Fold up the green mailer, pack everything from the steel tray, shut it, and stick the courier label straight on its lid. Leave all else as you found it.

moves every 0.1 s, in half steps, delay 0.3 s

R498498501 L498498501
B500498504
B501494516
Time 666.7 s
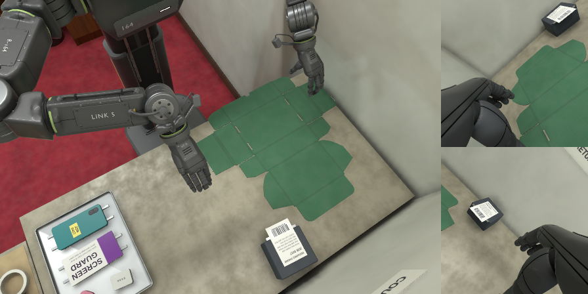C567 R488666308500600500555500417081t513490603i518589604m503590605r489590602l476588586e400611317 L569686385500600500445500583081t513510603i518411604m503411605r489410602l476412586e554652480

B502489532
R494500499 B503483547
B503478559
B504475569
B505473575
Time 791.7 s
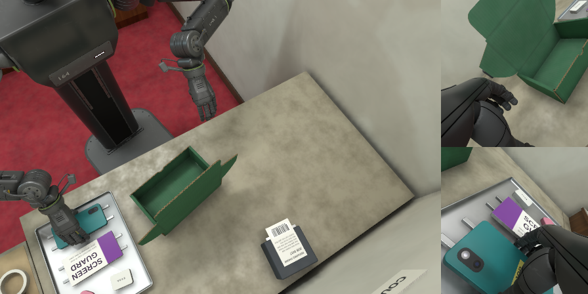C567 R396730284500600500550500413075t513494605i517582606m503582605r490580602l477581589e312660304 L488692365500600500460500592060t513497605i518424606m503424605r489424602l477425591e508654457

hold
Ri500490501r500496500
Ri500491501
R500492503
R498456501
R500412500
R504378502
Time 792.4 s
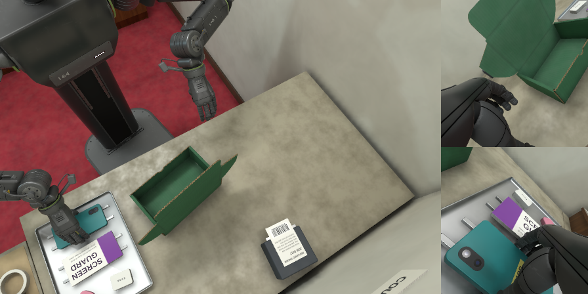C567 R396730284500600500550500413072t513496605i517581606m503581605r489581602l477578591e312660304 L488692365500600500460500592060t513497605i518424606m503424605r489424602l477425591e508654457

R513370508
R543392519500496500500e525492480
R575424530500494500500
R602458540500490500500e597550450
R616482545500490500500e621522439
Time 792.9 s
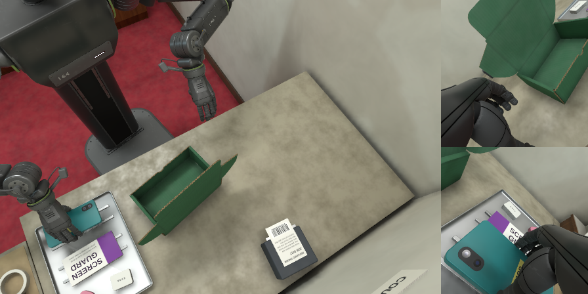C567 R397711284500600500550500413072t513496605i517581606m503581605r489581602l477578591e311652303 L488692365500600500460500592060t513497605i518424606m503424605r489424602l477425591e508654457

R621494546500488500500r501495501e637482434
R621496546500488500500e644458440
R621496546498488501500e647452452
R622496548499488498500r500497500e649456468
R622498548499490498500e652458483
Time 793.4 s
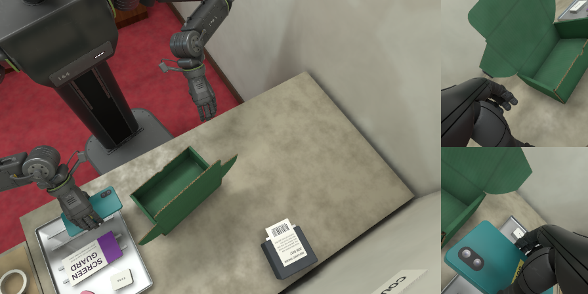C567 R419704292500600501555500417072t513496605i517581606m503581605r489580602l477578591e335655291 L488692365500600500460500592060t513497605i518424606m503424605r489424602l477425591e508654457

R624498550499490498500e651452495
R622498548500490500500e648444508
R622498548500488500500e644434520 Le501498502
R622498548500488497500e639432534
R618496546500488497500e625450541
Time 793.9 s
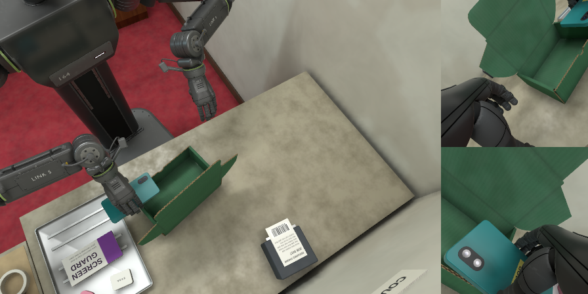C567 R445704302499600500562500421072t513496605i517581606m503581605r489581602l477578591e367645287 L488692365500600500460500592060t513497605i518424606m503424605r489424602l477425591e508654457

R586494535
hold
R512496506
hold
hold
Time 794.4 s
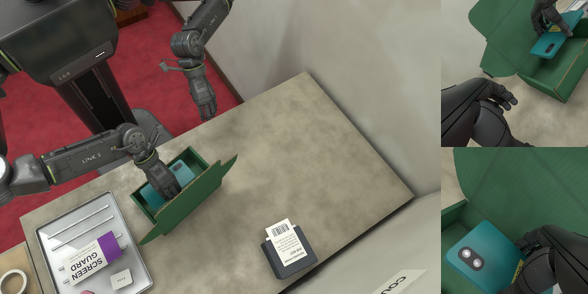C567 R469704311499600500567500426072t513496605i517581606m503581605r489581602l477578591e390636294 L489692365500600500460500592060t513497605i518424606m503424605r489424602l477425591e508653457

Rt498516502r501496501
hold
R498502501
R496538501
R496580501r500497500
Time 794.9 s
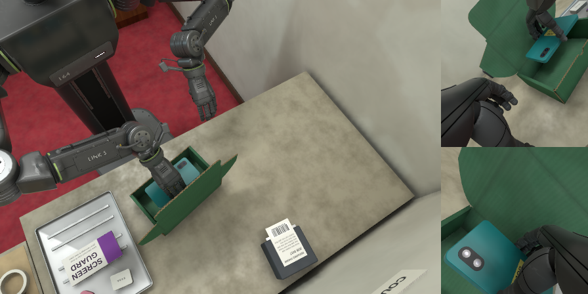C567 R470704311500600500568500426072t513496605i517581606m503581605r490581602l477578591e390637294 L488692365500600500460500592060t513497605i518424606m503424605r489424602l477425591e508653457

R496614501e517570510
R497622500e520574515
R496606501e515562514
R496582501t500513502i500493501m500496500r500497500e511548512
R496548501t500505501i500497500m500498500r500499500
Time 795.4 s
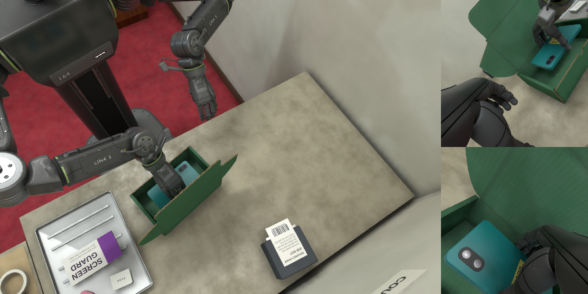C567 R470718311500600500568500426072t512496605i518580606m503581605r490581602l477578591e392646295 L488692365500600500460500592060t513497605i518424606m503424605r489424602l477425591e508653457

Rt500499500i500501500m500501500r500501500
Ri500501500l500501499
Rt500499500i500502500m500502500r500502500l500502499
Rt500499500i500502500m500503500r500503500l500503499
Rt500498499i500502500m500503500r500503500l499504498
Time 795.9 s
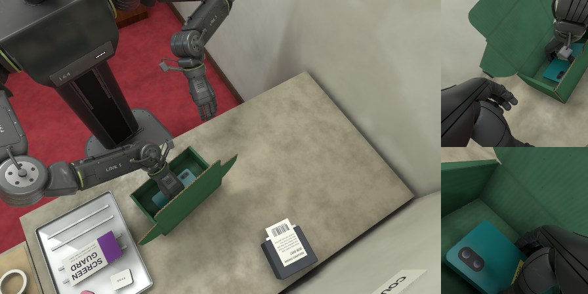C567 R469731311500600500568500426075t513494605i518582606m503582605r490581602l477578591e393653296 L488692365500600500460500592060t513497605i518424606m503424605r489424602l477425591e508653457

R497500500
Ri500502500m500504500r500504500l500505498
Ri500502499l500508496
Ri500502499
hold
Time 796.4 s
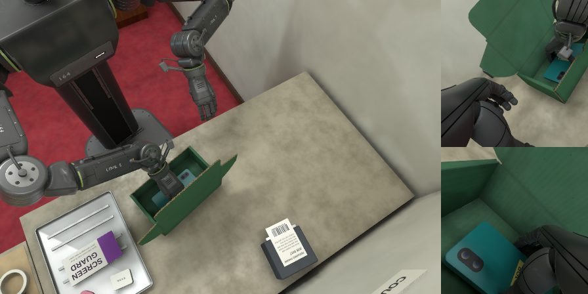C567 R469731311500600500568500426080t513492604i518585606m503585605r489585602l477579590e393653296 L488692365500600500460500592060t513497605i518424606m503424605r489424602l477425591e508654457

hold
Rl499502499
hold
hold
hold
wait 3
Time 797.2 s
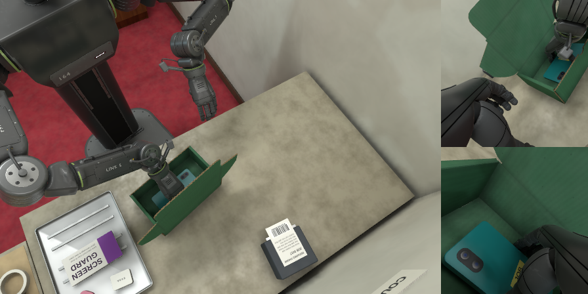C567 R469731311500600500568500426081t513492603i518584606m503588605r489588602l476587586e393653296 L488692365500600500460500592060t513497605i518424606m503424605r489424602l477425591e508654457

hold
hold
R497498500
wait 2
R497452500
R496404501i500504499
R493366500e479416481
R485362496t500499500i500504499r500501500
R459386473498502501500t500494498i500507497m500506498r500506498l500505496
R430418447498506501500
R406456422501508502500l500504497e395468467
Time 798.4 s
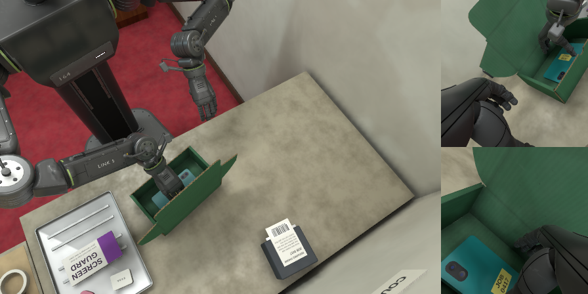C567 R469714311500600500568500426081t513491603i518587605m503588605r489588602l476587586e390642294 L488692365500600500460500592060t513497605i518424606m503424605r489424602l477425591e508654457

R395482411501510502500t500498499i500505498l500501499e379482468
R390496407501510502500e378490477
R388502408500510500500i500503498e374498484
R390502407500510500500i500500499l500501499e375500493
R390502407500510500500e379502503
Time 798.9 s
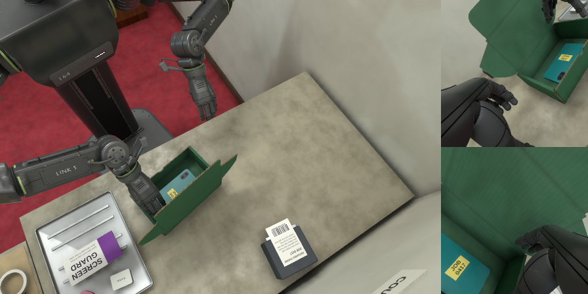C567 R451703296500600500564500423081t513486601i518593603m503594603r489594600l477588586e369635287 L488692365500600500460500592060t513497605i518424606m503424605r489424602l477425591e508653457

R390502407498510501500e382504510
R390502407498510501500l499503498e390506517
R390502407498510501500e391508523
R392506410500510500500e404510527
R407534424500508500500
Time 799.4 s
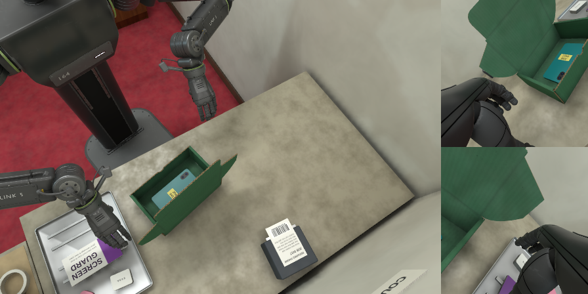C567 R428704276500600500558500419081t513486601i517590604m503594603r489594600l478586586e342635288 L488692365500600500460500592060t513497605i518424606m503424605r489424602l477425591e508653457

R427560442501508502500
R456558465
R478534483498502501500
hold
hold
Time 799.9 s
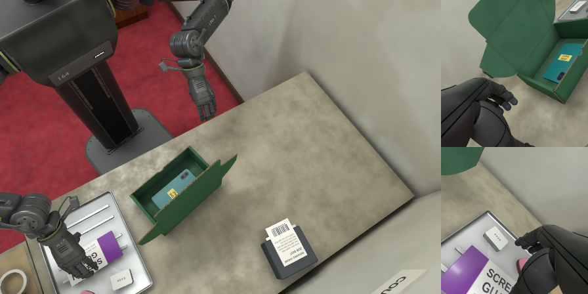C567 R410712261500600501553501415081t513485601i517590604m503594603r489594600l478587586e328639292 L488692365500600500460500592060t513497605i518424606m503424605r489424602l477425591e508653457

R500498503
hold
hold
hold
R502498503
hold
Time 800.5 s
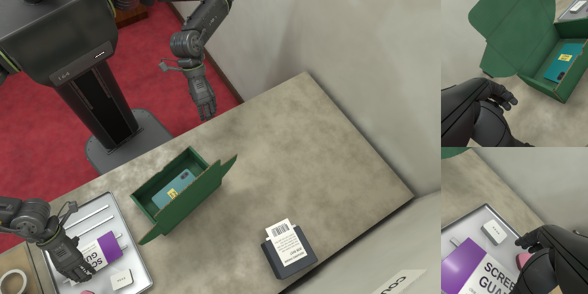C567 R409713260500600500553500415081t513485601i517590604m503594603r489594600l478587586e328639292 L488692365500600500460500592060t513497605i518424606m503424605r489424602l477425591e508653457

hold
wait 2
R497544502
R495584506500502500500
R495604506
R496588505e532528490
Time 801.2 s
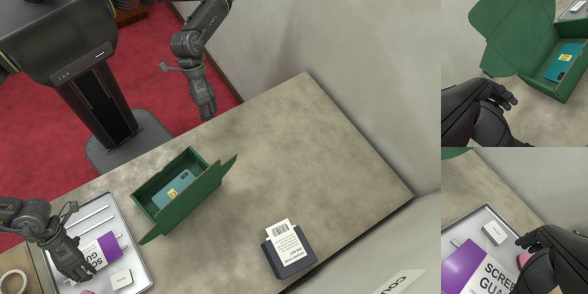C567 R410713260500600500553500415081t513485601i517590604m503594603r489594600l477588586e328640292 L488692365500600500460500592060t513497605i518424606m503424605r489424602l477425591e508653457

R497554502i500504498e523520494
Re512506496
R497506502l499502499
Rt500503502i500496502m500497502r500496502l499498502
Rt500506503i500494502m500494502r500494502l499496502
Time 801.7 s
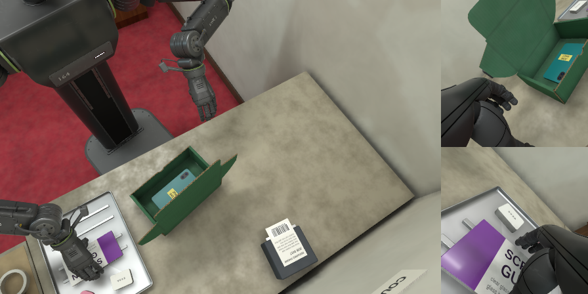C567 R409730261500600500552500415081t513485601i517590604m503594603r489594600l477588585e333646290 L488692365500600500460500592060t513497605i518424606m503424605r489424602l477425591e508653457

Rr500494501
Rt500506502i500495501m500494501r500495500l500499501
Rt500501500i501500500m500495500r500495500l500501500
Rt500499500m500495500r500495500
Rm500496500r500495500l500499501
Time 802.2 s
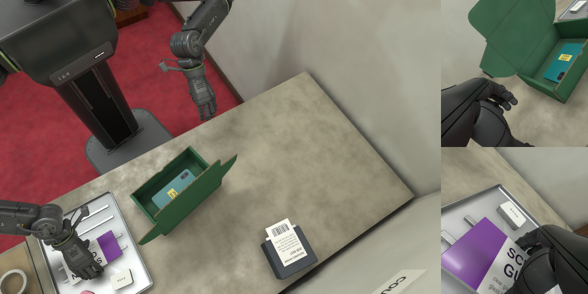C567 R409731261500600500552500415081t513489603i517586605m503589605r489588602l476585587e333646290 L488692365500600500460500592060t513497605i518424606m503424605r489424602l477425591e508653457

Rt500505502i500498501m501500500r500499500l500495502
Rt500511503i499496501r500499500l500495503
Rt499515504i499493502m500499500r500498500
Rt499516503i500492501m500497500r500497501
Rt499514503m500496500
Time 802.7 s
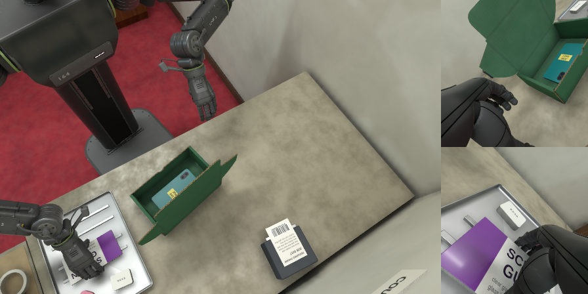C567 R409731261500600500552500415081t513488603i518586605m504584605r489584602l476583588e333646290 L488692365500600500460500592060t513497605i518424606m503424605r489424602l477425591e508653457

hold
hold
R500456500i500494502
R501412502
R502376503
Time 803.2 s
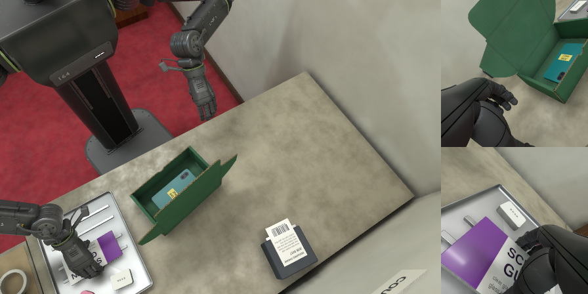C567 R409731261500600500552500415080t513491604i518584605m504584605r489584602l476581590e333646290 L488692365500600500460500592060t513497605i518424606m503424605r489424602l477425591e508653457

R508370511500498500500
R535392532500496500500e500462500
R563424554500494500500e535468487
R588458572500492500500e571474476
R597482581500490500500e595484474
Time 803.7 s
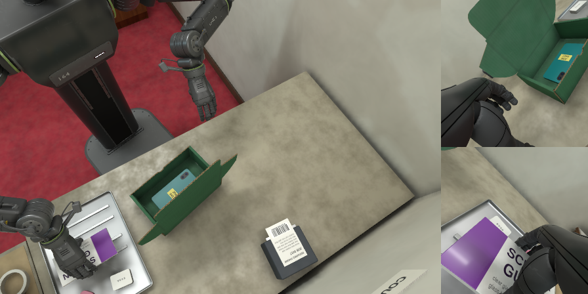C567 R410711262500600500552500415081t513491604i518585606m504584605r489584602l476581590e328639292 L488692365500600500460500592060t513497605i518424606m503424605r489424602l477425591e508653457

R600494586500490500500
R600498589500490500500
R600498589502490499500
R601498587502490499500e619498494
R601498587502490499500e622498502
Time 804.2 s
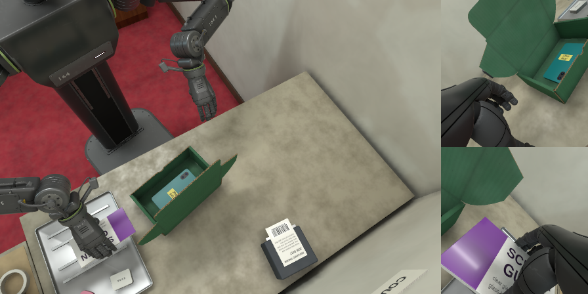C567 R428704276500600499558500418081t513491604i518585606m504584605r489584602l476581590e345635287 L488692365500600500460500592060t513497605i518424606m503424605r489424602l477425591e508653457

R601498587500490500500t499512503r501498500e622498509
R601498587500490500500e623504518
R601498587499490498500e618506524
R600498586500492497500e616508533
R595498582500492497500e607508537
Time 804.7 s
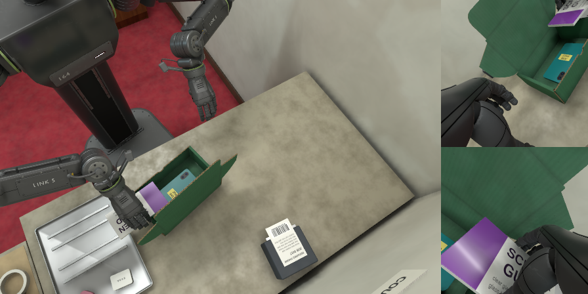C567 R450704295499600500563500422081t512491604i518585606m504584605r490584602l476581590e371635288 L488692365500600500460500592060t513497605i518424606m503424605r489424602l477425591e508654457

R566498558
hold
Rt501512503r500497501
hold
hold
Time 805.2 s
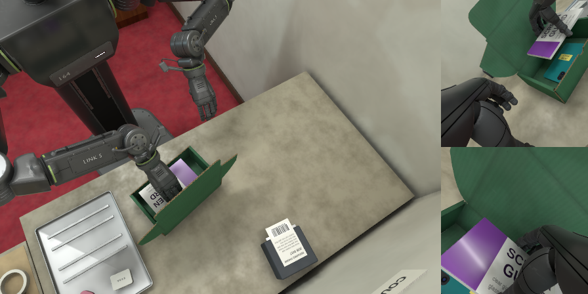C567 R469704310499600500567500426081t512491604i518585606m504584605r490584602l476581590e390636294 L489692365500600500460500592060t513497605i518424606m503424605r489424602l477425591e508653457

R497498500500498500500
hold
hold
hold
hold
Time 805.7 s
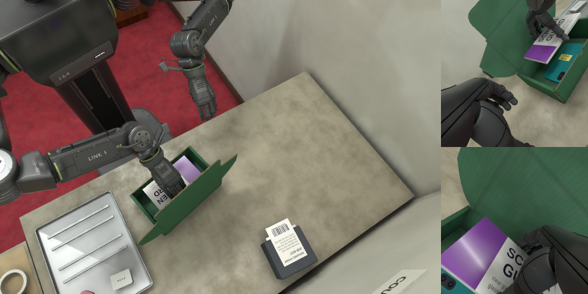C567 R470704311500600500568500426081t513491604i518585606m504584605r490584602l476581590e390636294 L488692365500600500460500592060t513497605i518424606m503424605r489424602l477425591e508653457

hold
R494500499
hold
hold
Rt499511503m499496501r500498500
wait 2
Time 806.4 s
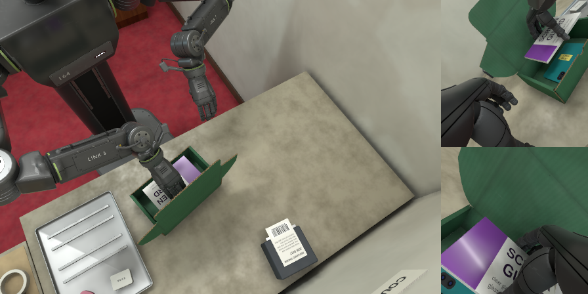C567 R469704311500600500568500427081t513491604i518585606m504584605r490584602l476581590e390636293 L488692365500600500460500592060t513497605i518424606m503424605r489424602l477425591e508653457

R497538500
R497580500
R496612501e520568511
R496614501
R496596501
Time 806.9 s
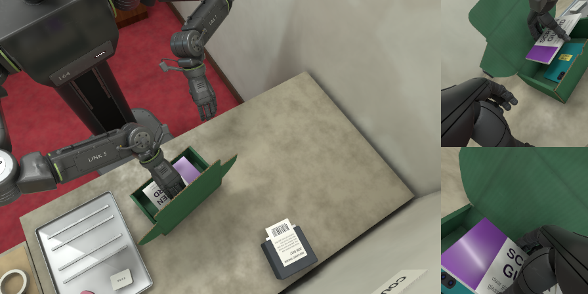C567 R469710311500600500568500427081t513490604i518585606m503584606r489584602l476581590e390639294 L488692365500600500460500592060t513497605i518424606m503424605r489424602l477425591e508653457

R497572502t499509502i500495501m500498500
R496542501t500503501i500498500m500499500r500499500
Rt500499500i500501500m500501500r500501500
R497504500i500502500m500502500r500502500l500501499
Rt500499499i500502499m500502500r500503500l500502499
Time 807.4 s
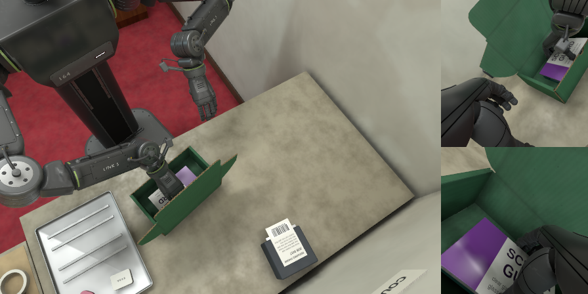C567 R469729311499600500568500427081t513490603i518584606m503584606r489584602l476581590e393651296 L488692365500600500460500592060t513497605i518424606m503424605r489424602l477425591e508653457

Rt500498499i500502499m500503500r500503500l500503499
Rt500496498i500504498m500504500r500504500l500503499
Ri500505498l500502499
Rt500498499
Rt500501501i500505498m500503499r500503499l500505497
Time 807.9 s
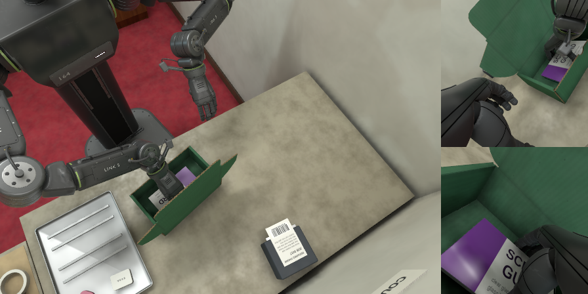C567 R469729311500600500568500427081t513487602i518586605m503588606r489588602l476584588e393652296 L488692365500600500460500592060t513497605i518424606m503424605r489424602l477425591e508653457

hold
Rt500502501m500502499
hold
Rl500503498
hold
hold
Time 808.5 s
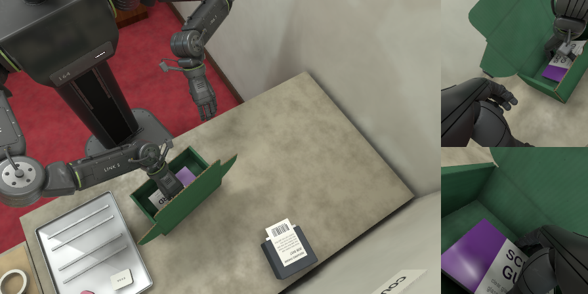C567 R469729311500600500568500427081t513486602i518588605m503592605r489592601l477588586e393652296 L488692365500600500460500592060t513497605i518424606m503424605r489424602l477425591e508653457

R497454502e498466494
R497408502l499502499
R493370500
R483368493t500504502i500497501m500496501r500497501l500497502
R459394470499500498500t500509503i500491501m500491501r500491501l500492505e444432476
R432426443t500513502i500488500m500487500r500488501l500489506
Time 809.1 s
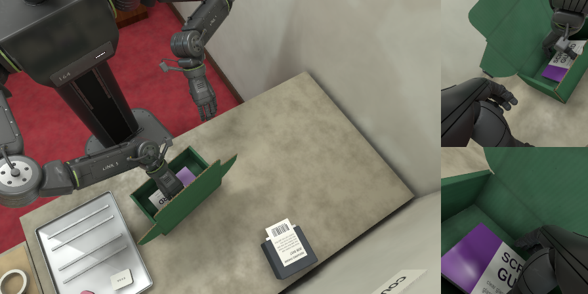C567 R469721311500600500568500427081t513487602i518588605m503592605r489592601l477590584e391644294 L488692365500600500460500592060t513497605i518424606m503424605r489424602l477425591e508654457

R410460419497500500500t500512501m500488500r500488500l500491504
R399482410497500500500t500511500i500498499m500490500r500490500l500492503
R397494407496500498500t500502499i500498500m500495500r500495500l500497501e373494477
R398500405498502497500t500503500m500497500r500497500l500498501e375498486
R405504401498504497500t500503500i500495500e386498495
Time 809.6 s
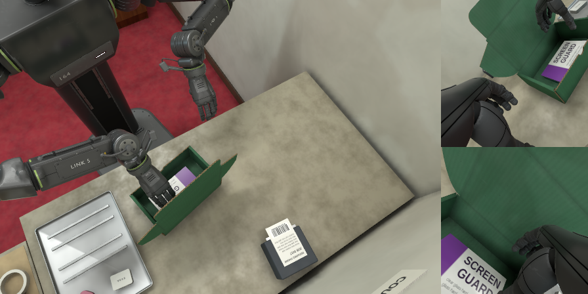C567 R458703301501600499568498427063t513501605i518575605m503578605r489579602l477579590e373635288 L488692365500600500460500592060t513497605i518424606m503424605r489424602l477425591e508654457

R414508397499510498500t500502500i500499500
R430516388497516500500t500504500i500498500m500499500r500499500
R446522379498524501500t499500500i500501500
R465530375498530501500
R482534371500536500500t500499500e520514498
